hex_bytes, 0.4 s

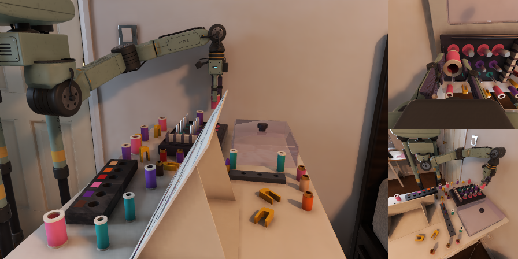R 87 210 1189, 0 100 0, -20 0 -98, 35. Base. Camera 377, 0 28 96, 100 1 0

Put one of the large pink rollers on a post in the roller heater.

7F48048678018007E4C93800800800
